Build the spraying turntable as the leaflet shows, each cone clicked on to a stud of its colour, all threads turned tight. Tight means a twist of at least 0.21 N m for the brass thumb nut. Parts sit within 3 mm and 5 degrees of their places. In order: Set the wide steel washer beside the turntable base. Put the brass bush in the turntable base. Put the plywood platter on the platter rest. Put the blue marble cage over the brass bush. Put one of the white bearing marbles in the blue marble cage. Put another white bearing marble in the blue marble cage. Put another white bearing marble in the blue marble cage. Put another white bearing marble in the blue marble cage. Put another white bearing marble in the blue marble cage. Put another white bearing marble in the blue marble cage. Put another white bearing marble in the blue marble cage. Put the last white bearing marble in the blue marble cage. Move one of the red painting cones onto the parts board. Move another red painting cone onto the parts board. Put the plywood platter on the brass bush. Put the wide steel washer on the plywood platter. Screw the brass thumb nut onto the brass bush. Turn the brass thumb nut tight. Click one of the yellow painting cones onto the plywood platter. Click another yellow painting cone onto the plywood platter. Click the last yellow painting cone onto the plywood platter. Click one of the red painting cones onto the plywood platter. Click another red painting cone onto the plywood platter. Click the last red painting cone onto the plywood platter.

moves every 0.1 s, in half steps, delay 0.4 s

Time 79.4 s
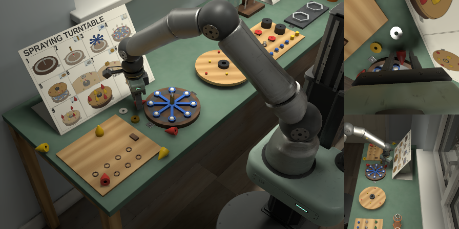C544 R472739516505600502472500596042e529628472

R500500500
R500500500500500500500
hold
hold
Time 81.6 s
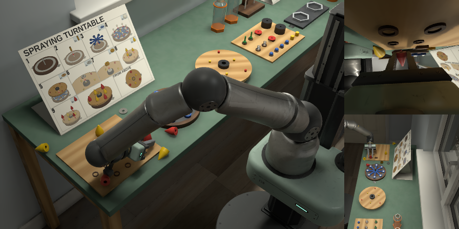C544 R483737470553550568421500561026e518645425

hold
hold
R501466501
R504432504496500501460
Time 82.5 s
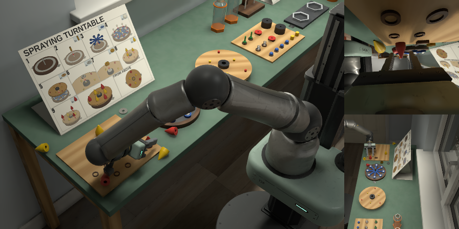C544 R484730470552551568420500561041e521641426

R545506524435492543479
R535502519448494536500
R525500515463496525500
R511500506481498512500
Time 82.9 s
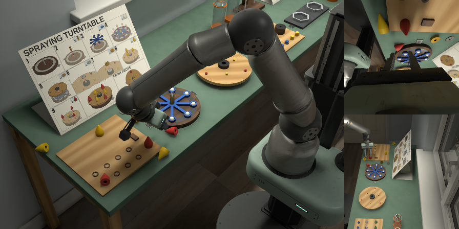C544 R493724477528587540418500557021e547615444

hold
hold
hold
hold
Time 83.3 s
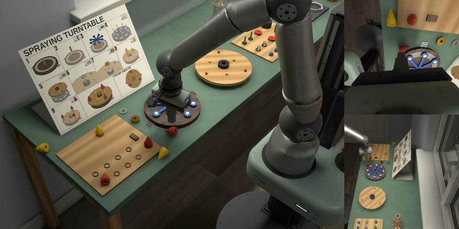C544 R502724481500600501415500553000e566606457

R508524511499498499500
R515544522
R511542517
R507530507
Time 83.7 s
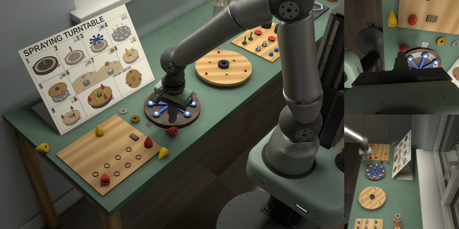C544 R502724481500600501415499553000e566606457

R503524503
R501520501
R500512500
R499504499
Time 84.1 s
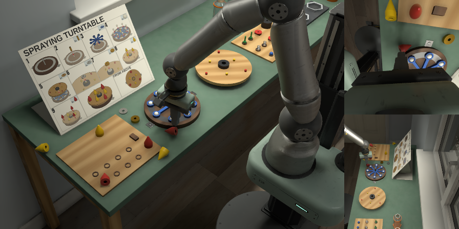C544 R504733484500600500415500552000e561608459

R496502493
R492502486
R490502481
R489502480
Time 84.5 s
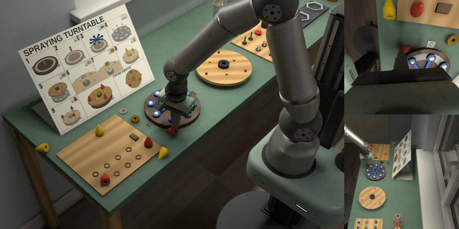C544 R504735485500600500414500552000e559609459

R489502483
R490504484
R495502489
hold
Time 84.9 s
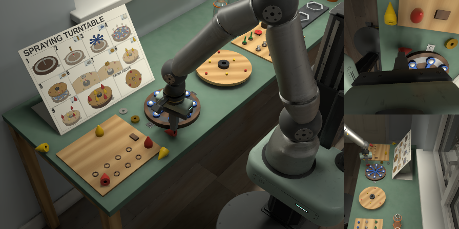C544 R503735482500600500415500552000e558609459

hold
hold
R499494501
R499488501
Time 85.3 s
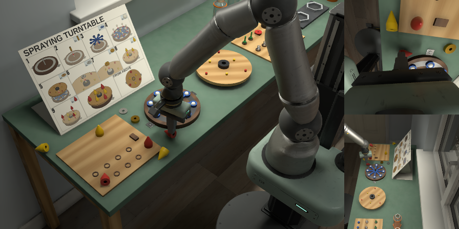C544 R501735479500600500415500552000e558609457

R500490500
hold
hold
R497488500494480503535
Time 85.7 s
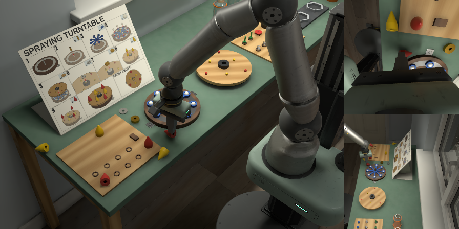C544 R501734479500600500415500552000e558609457

R493476501486460505500
R493476504480446505500
R494482503477434505500
R494488503476430504500
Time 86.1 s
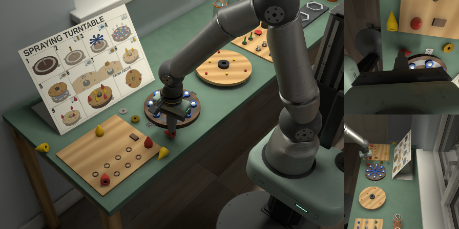C544 R501733479500600499413500550000e559609457

R497494503475428499500
R497498503475428497500
R500498506475428494500
R501498507476428490500
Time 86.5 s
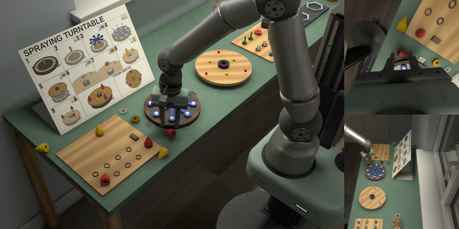C544 R499728479500599484400501508035e561608462

R501498507479432487500
R501500507485446490500
R500500506490464493500
R500500503494482497500
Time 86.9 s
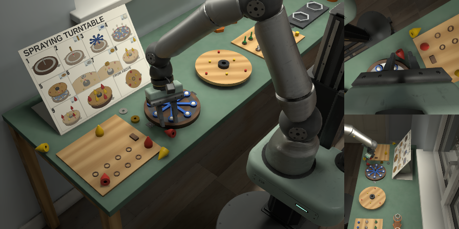C544 R499728480517594469411501454035e553613469

R500500500499494499500
hold
hold
hold
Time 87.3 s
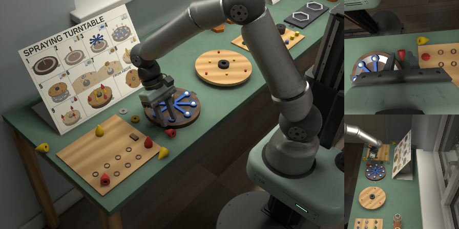C544 R499727482535588469434500425035e543618474

R504520499500500500507
R507540496500498500500
R509548495e479514501
R509544495
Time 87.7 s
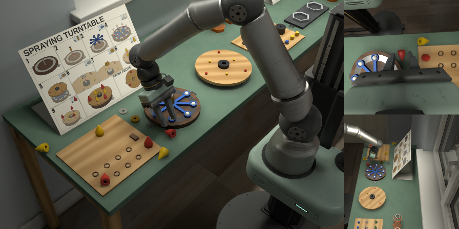C544 R499727482536588469434500425035e543618474

R506534494
R504524496
R501512499
hold
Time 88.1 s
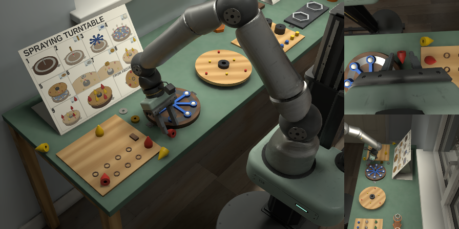C544 R501737481536588469435500424042e539621474

hold
R500500500500500500482
hold
hold
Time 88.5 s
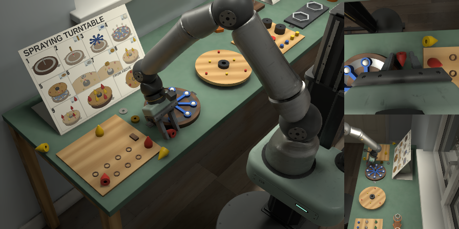C544 R501740480536588469435500424042e538622475

hold
hold
R500500500500500500497
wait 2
R487474501507508507500
R470452504517516517500
R455460508531526526500
R445484512542536529500
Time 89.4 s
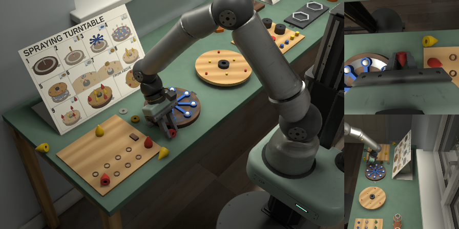C544 R501740480536588469435500424026e538622475

R439494514549542531500
R439498517553544532500
R439498517556542529500
R439498517556542527500
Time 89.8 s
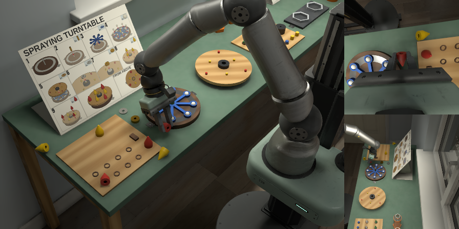C544 R495733481522595478426501433026e545617470

R440498519559542518500
R446496519562542510500
R450494517564542506500
R453494517564542506500
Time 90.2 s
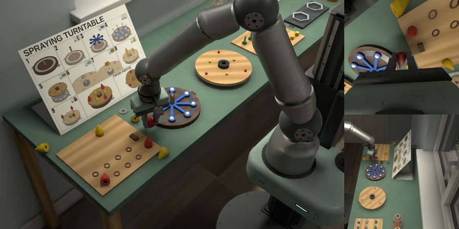C544 R480732485496598519406503465026e546614452

R452506516564542503500
R452522513559540498500
R466532508543528495500
R484534504523514495500
